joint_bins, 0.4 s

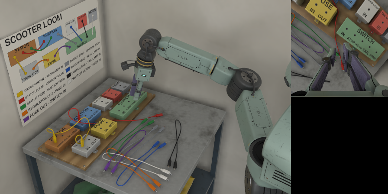R joints 57 103 -76 76 -79 93 -25, 830 -149 140, 22 11 -97, 72 -69 8, 18. Torso joints 579. Base. Camera 67 708 892, 53 -64 -56, -77 -64 -1

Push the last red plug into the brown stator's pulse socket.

130 124 107 118 121 150 77 37 128 128 128 128
